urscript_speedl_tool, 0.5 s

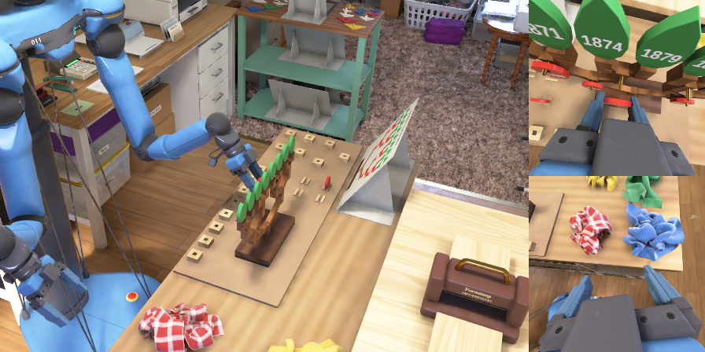R -427 1037 900, 62 78 -9, -14 0 -99, 94. L 11 1032 1378, 55 80 -24, -39 0 -92, 45. Base. Camera 1204, 2 59 81, 100 -3 0

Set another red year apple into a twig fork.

speedl(in_tool([0.000, 0.000, 0.000, 0.00, 0.00, 0.00]), a=5) # right
rq_move(0) # right
speedl(in_tool([0.046, -0.002, 0.004, 0.00, 0.00, 0.00]), a=5) # left
rq_move(161) # left
set_base([0.000, 0.000, 0.000])
